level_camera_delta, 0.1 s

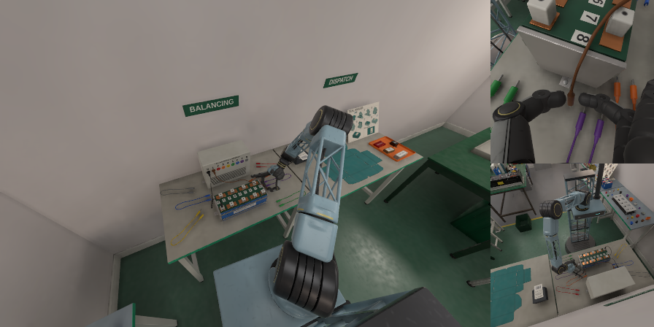R 144 919 683, -50 76 -42, -67 -4 74, 19, tips 0 -22 158, 30 123 159, 0 20 160, -30 123 159. Camera 953, 0 71 71, 100 0 0

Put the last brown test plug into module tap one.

R497507498500500500500t500500500i500502498m500500500r500502498
